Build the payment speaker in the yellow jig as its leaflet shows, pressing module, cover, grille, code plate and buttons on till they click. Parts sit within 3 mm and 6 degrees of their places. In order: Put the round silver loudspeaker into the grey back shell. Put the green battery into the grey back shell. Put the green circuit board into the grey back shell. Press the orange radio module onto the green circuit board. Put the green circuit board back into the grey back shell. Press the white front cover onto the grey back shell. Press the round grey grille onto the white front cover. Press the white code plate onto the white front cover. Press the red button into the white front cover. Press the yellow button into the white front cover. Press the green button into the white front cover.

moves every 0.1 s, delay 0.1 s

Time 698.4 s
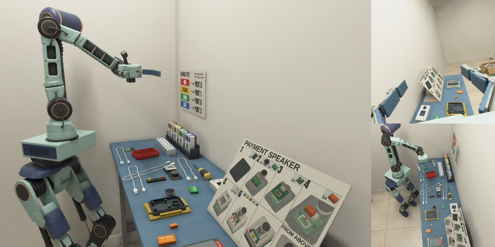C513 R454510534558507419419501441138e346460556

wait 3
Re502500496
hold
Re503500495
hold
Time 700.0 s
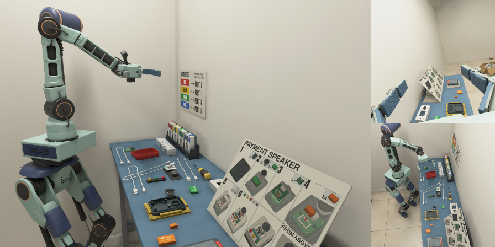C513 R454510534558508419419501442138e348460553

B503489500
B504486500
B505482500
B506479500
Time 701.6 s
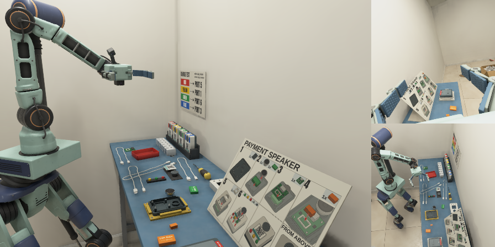C513 R452510486558508419419501441138e346460505

B510466500
B510467500
B509469500
B508472500
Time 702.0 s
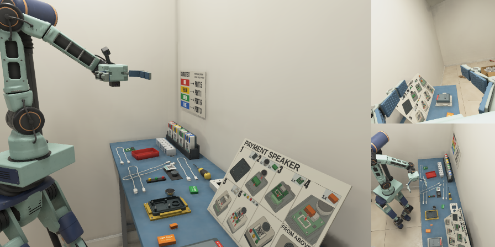C513 R452510468559508419419501441138e345460489

B507475500
B506478500
B505482500
B504485500
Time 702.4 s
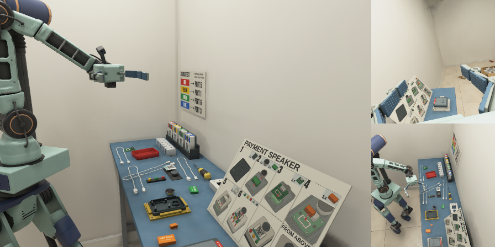C513 R451510457559508419419501441138e345460477

B503489500
B502493500
hold
hold
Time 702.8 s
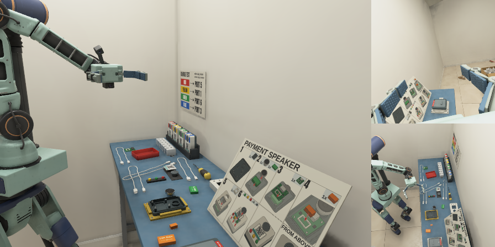C513 R451510453559508419419501441138e345460472

hold
hold
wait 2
R500503499502501499500
R501507497505502498500
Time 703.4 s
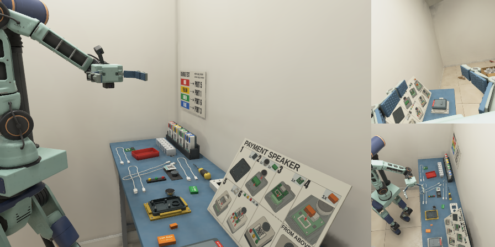C513 R451510453559508419419501441138e345460472

R502513495509503497500
R503520492513504495500
R503525491517506493500
R503530490522509491500
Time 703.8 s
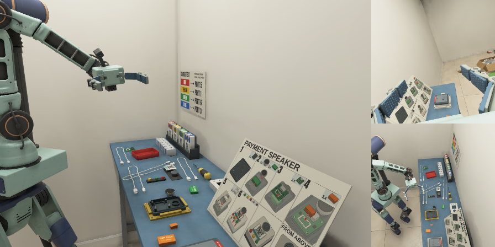C513 R452515451555515418417513446138e346460474

R503536490526511489500
R503540490528514487500
R504544491531517484500
R500500500500500500500
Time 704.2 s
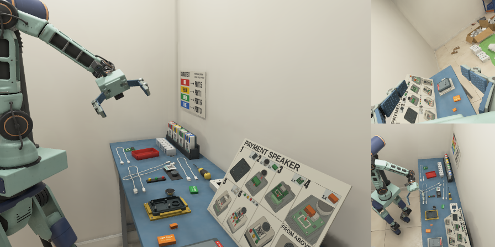C513 R453529447547533418415540467138e351460478

hold
hold
R499485504490494506500
hold
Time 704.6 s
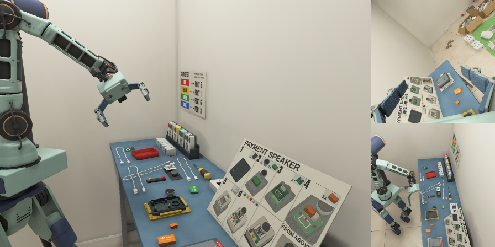C513 R453534446543541420416551480138e352460478

R499494501496498501497
R501501493
R500502483500500500489
R500504471501500501500
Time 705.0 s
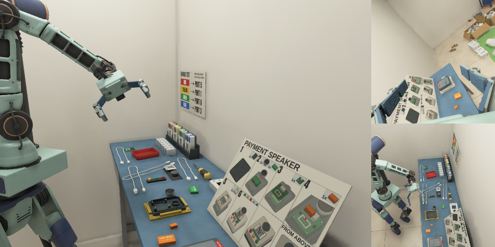C513 R453531446546535418415545472135e351460477

R501508462501500502483
R504519463501499506500
R507533469503499510500
R506530481503499509500
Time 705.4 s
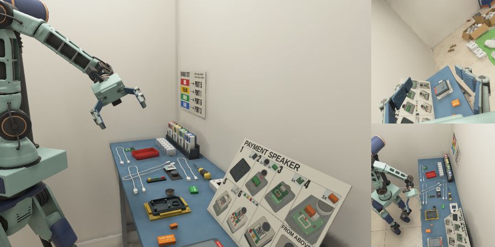C513 R453536431544539419413541472113e350460475

R503514493
R500503499
R500501501500500500488
R500500500
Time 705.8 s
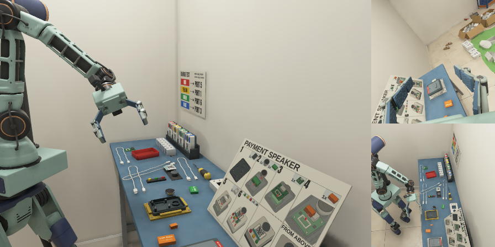C513 R455543426542544421411535472113e355461478

hold
hold
hold
hold
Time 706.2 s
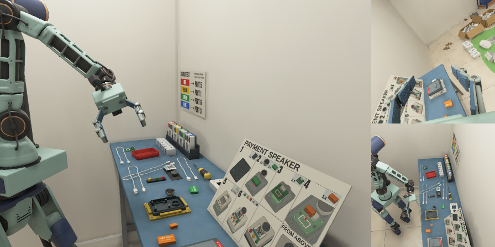C513 R455543426542544421410535472101e355461478

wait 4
R500501499
R500501498500501500500
R500501498
R500501498
R499502497501501501500
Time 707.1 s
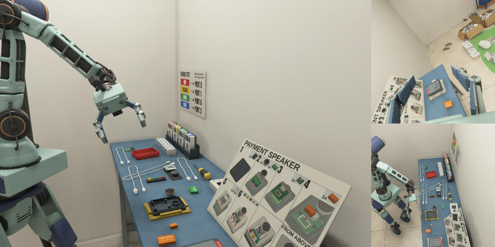C513 R455544425541544420410535473101e355461478

R499502497501502501500e503500497
R499502497
R499503496500502500500
R499503497501502501500
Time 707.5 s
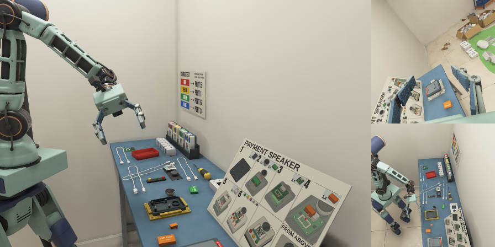C513 R454544424539545420409534475101e356461478

R500503498e503501496
R499503496501501501500e503500495
R498504494502502500500e503500495
R500504496502502500500e503501495
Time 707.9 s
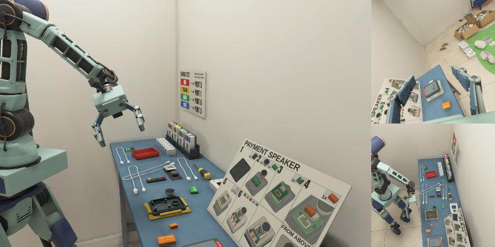C513 R454545423537547419408534478101e358461477

R499503497502502500500e503501496
R499503496502502500500e502500496
R499502496e501500495
R499502496501501501500e501501495
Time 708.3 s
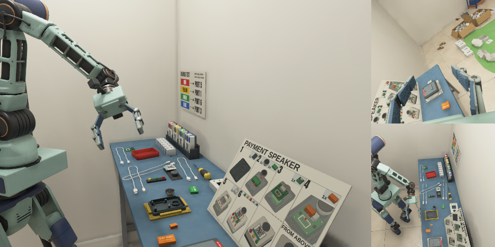C513 R453547421534549420408534482101e359461475

R498502497502502500500e501501496
R499502498502502500500e500500496
R499501497502501500500e500500495
R499501497501501500500
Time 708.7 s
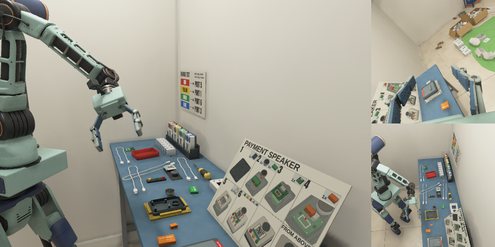C513 R453548420532551420407534485101e359461473

R499501497501501499500
hold
R499499498501501500500
Re500500496
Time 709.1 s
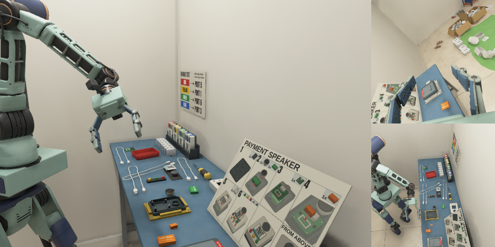C513 R452548419532552420408535486101e359461472

hold
hold
hold
hold
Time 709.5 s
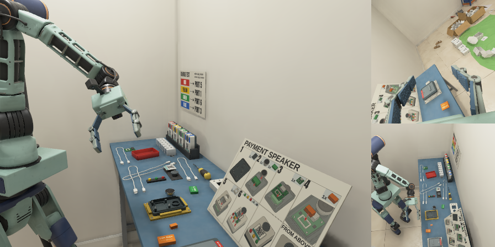C513 R452548418531552421407535487101e359461471

hold
hold
R501501501
R505504504501499500500
R509507509503499501500
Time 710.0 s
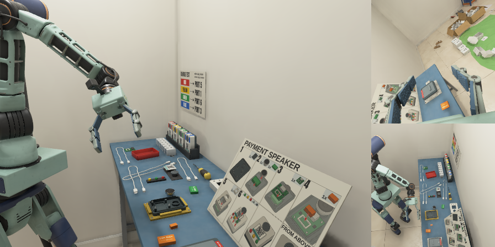C513 R453548419531552421407535487101e359461471

R514511513504499501500
R518515518505498502500e518505493
R521519523505497503500e522507495
R523522528506496503500e527508496
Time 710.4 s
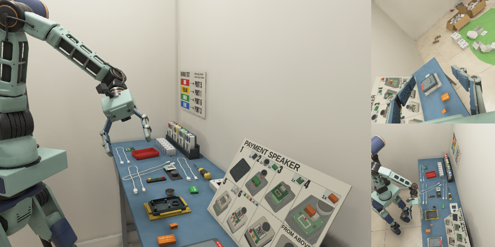C513 R458553424532557424407534487101e365463467

R525527533506496504500e532510497
R525532537506496506500e536513501
R524535543505495507500e539516506
R522537546504495507500e539518511
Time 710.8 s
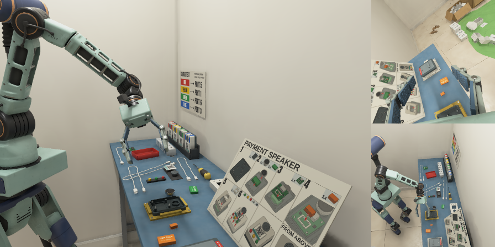C513 R469564437531566431406529485101e379467466

R519539548503495507500e539521517
R515540549502495508500e537522523
R511541551501495508500e534524529
R508539549500494507500e529524532
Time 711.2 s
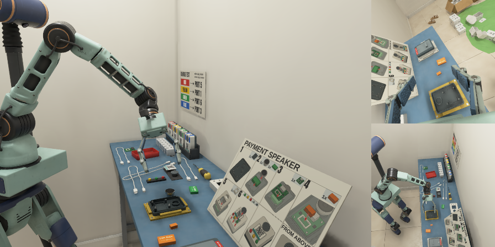C513 R479583461527573437404517479101e397477473

R505537547499494506500e524524533
R501535545498495506500e520525535
R499532540497495505500e515524535
R498527534497495504500e511520531
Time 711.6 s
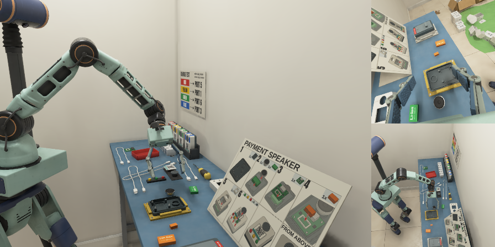C513 R482599481524574437404507471101e409488487

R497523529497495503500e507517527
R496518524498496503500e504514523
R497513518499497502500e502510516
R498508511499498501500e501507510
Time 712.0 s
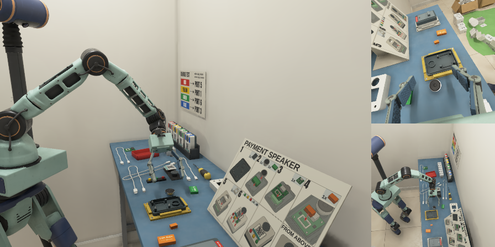C513 R481609493524572435406500465101e413497500

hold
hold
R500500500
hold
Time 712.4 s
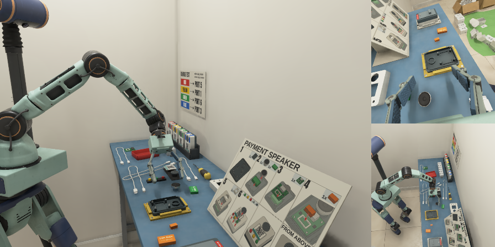C513 R481610495525572435407500464101e414498502

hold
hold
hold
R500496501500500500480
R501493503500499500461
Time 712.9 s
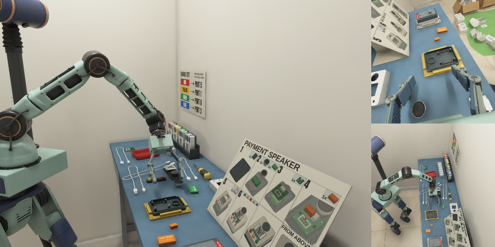C513 R481610495525572435407500464101e414498502

R504493510500495500500
R507497517500490500500
R508499522500486500500
R509499525500484500500
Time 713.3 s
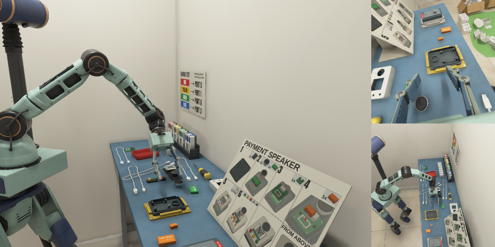C513 R482608499530572437410500457067e412497503

R510500525500483499500
R510503524500483499500
R508507522500484500500
R507510518501486500500
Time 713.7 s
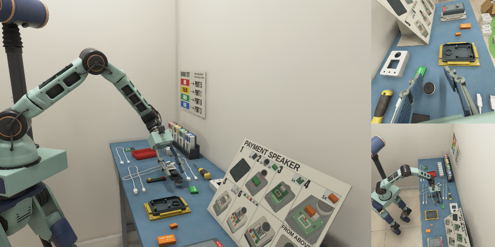C513 R487608509545572446423500436062e410496506

R505514513501488500500
R503515507500491500500
R502512503500495500500
R500507501
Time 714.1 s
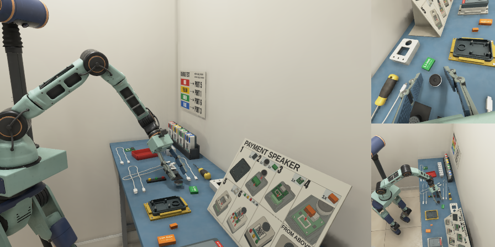C513 R489614515553572455436499423062e411497507

R500503500
hold
hold
hold
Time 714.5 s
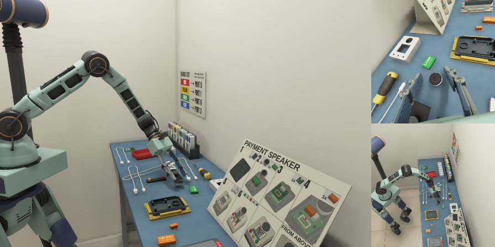C513 R490616515554572456437500422062e411498507

hold
hold
R500499499
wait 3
R499506500
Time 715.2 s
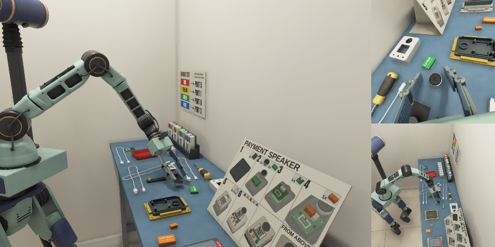C513 R490615515554572456437500422062e411498507

R498512501
R499514501
R500512500
R500508499
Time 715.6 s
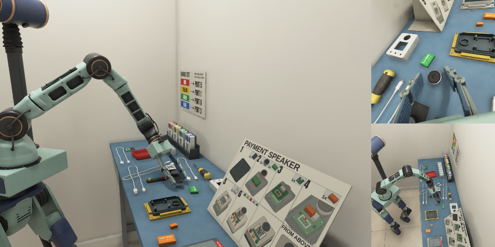C513 R489620515554572456437500422062e412500509

R500505500
R500502500
hold
hold
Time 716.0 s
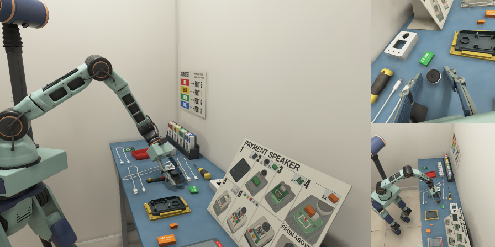C513 R489622515554572456437500422062e413502509

R500500500500500500460
R500500500500500500460
R500500500500500500460
R500500500500500500460
R500500500500500500460
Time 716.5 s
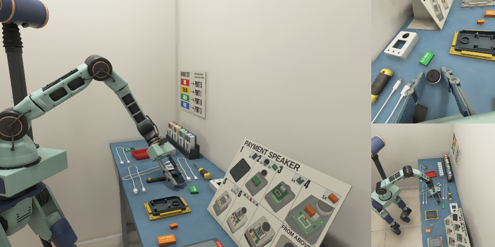C513 R489622515554572456437500422039e413502509

hold
hold
hold
R500495500
